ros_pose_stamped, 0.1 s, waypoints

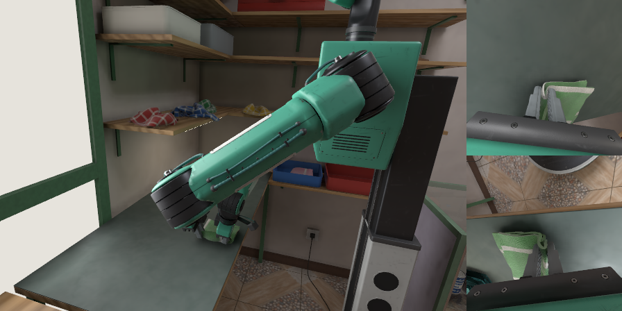R 394 40 826, 16 -36 -92, -2 93 -36, 11. L 493 41 824, -16 -35 -92, 3 -93 35, 12. Base. Camera 142 830 1387, 28 -92 -28, -95 -30 5
right_pose: {position: {x: 0.3937, y: 0.0404, z: 0.8258}, orientation: {x: -0.023, y: 0.980, z: -0.183, w: 0.079}}
right_gripper: {position: 0.0114}
left_pose: {position: {x: 0.4934, y: 0.0411, z: 0.8245}, orientation: {x: 0.980, y: 0.002, z: -0.081, w: 0.180}}
left_gripper: {position: 0.0123}
base: {forward: 0.0000, left: 0.0000, turn_left: 0.000}

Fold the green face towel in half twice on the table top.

right_pose: {position: {x: 0.3951, y: 0.0379, z: 0.8231}, orientation: {x: -0.023, y: 0.980, z: -0.182, w: 0.080}}
right_gripper: {position: 0.0083}
left_pose: {position: {x: 0.4938, y: 0.0401, z: 0.8215}, orientation: {x: 0.981, y: 0.002, z: -0.078, w: 0.178}}
left_gripper: {position: 0.0081}
base: {forward: 0.0001, left: -0.0001, turn_left: -0.001}
